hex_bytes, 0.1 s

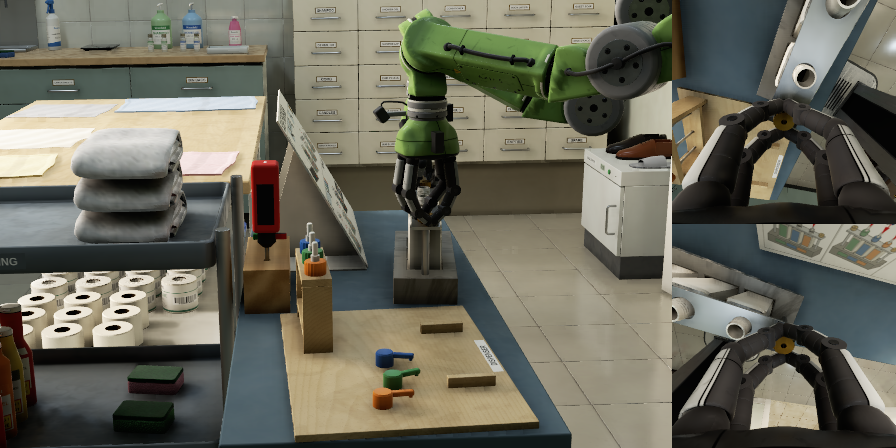R 150 376 1717, 0 100 -1, -28 1 96, 0, tips 19 -4 146, 18 4 145, -18 4 147, -18 -3 145. L 134 376 1477, 0 100 0, 95 0 31, 0, tips 19 5 146, 18 -6 146, -18 -5 146, -18 6 146. Base. Camera 519, 0 26 97, 100 1 0

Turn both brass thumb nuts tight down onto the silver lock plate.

800800800800800800EA67FE7D680980083080A80083F8098007CC80C800800800800800800EA080A82C7FF8007BE80B8007BE80D80084480D800800800
